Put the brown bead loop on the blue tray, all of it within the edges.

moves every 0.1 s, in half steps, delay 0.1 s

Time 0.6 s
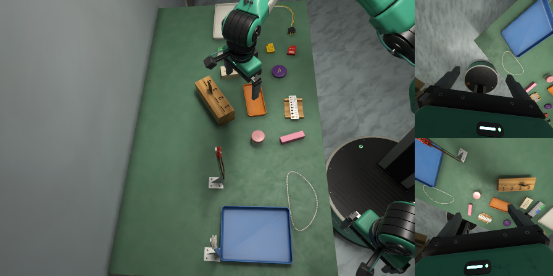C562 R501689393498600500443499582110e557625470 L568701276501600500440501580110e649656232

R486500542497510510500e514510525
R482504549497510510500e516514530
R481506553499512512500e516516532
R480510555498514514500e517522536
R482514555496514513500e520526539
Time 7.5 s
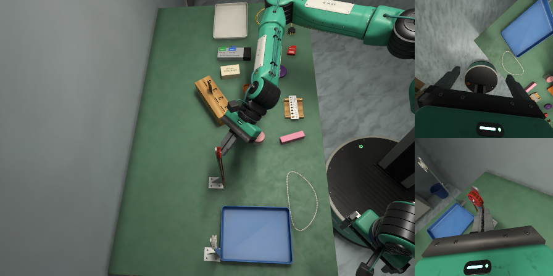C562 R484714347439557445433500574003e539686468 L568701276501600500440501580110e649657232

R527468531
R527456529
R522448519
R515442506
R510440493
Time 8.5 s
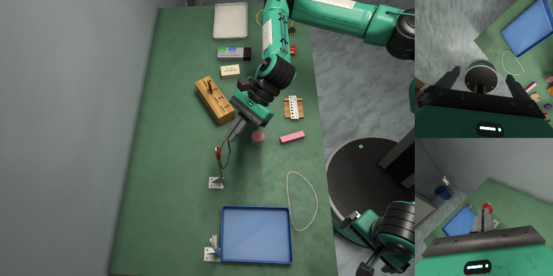C562 R491691346439558445433500574003e539680467 L568701276501600500440501580110e649657233

R523488436
R533494437500500500500
R535502435503502497500
R533506430507502492500
R524512424512500489500e472494409
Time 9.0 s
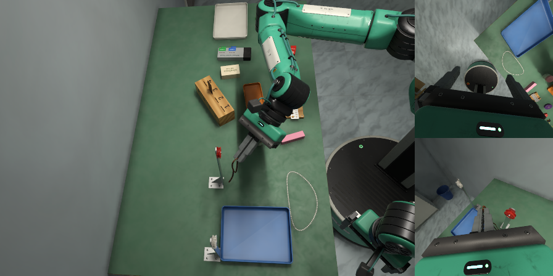C562 R498690328440560447434500575003e531680450 L568700277501600500440501580110e649657233

R513516420515500486500e476488403
R503518420515502484500
R496520422516502482500
R493518429516502482500
R495516438513500485500
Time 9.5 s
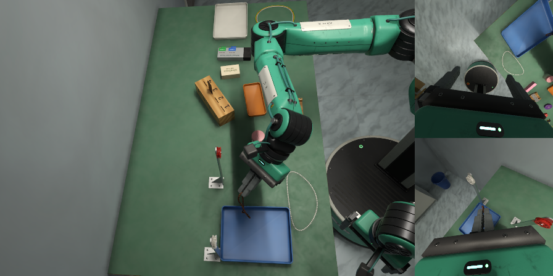C562 R498695307450575457435500576003e525678424 L568701276501600500440501580110e649657233

R495512453510500488500
R497506468507500492500
R498502485
hold
hold
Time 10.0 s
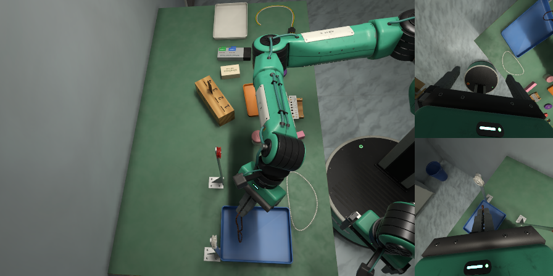C562 R497698297456582462435500576003e525677408 L568701276501600500440501580110e649657233

hold
hold
hold
hold
hold
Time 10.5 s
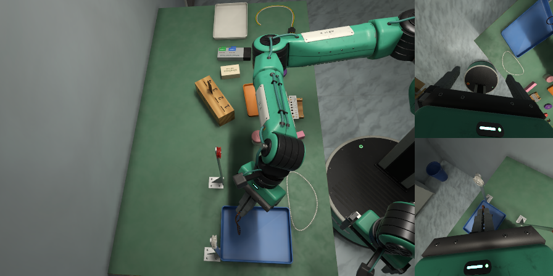C562 R497698297456582462435500576003e525677408 L568701276501600500440501580110e649657233

hold
hold
hold
hold
hold
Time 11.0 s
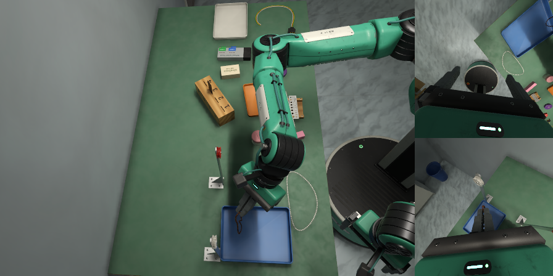C562 R497698297456582462435500576003e525677409 L568701276501600500440501580110e649657233

hold
hold
hold
hold
hold
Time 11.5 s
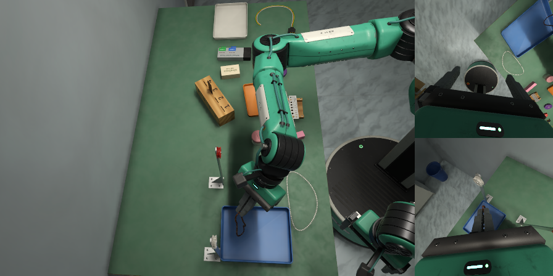C562 R497698297456582462435500576003e525677409 L568701276501600500440501580110e649657233

hold
hold
hold
hold
hold
hold
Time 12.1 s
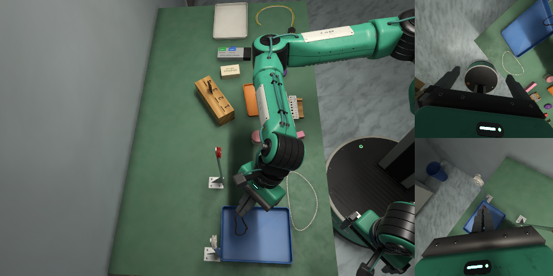C562 R497698297456582462435500576003e525677409 L568701276501600500440501580110e649657233

hold
hold
hold
hold
hold
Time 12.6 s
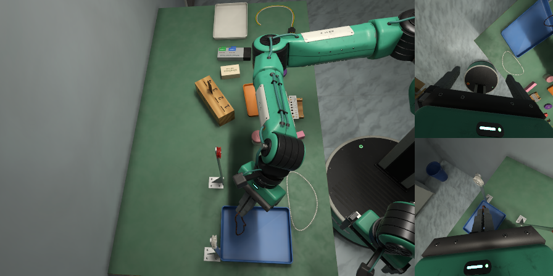C562 R497698297456582462435500576003e525677409 L568701276501600500440501580110e649657233

hold
hold
hold
hold
hold
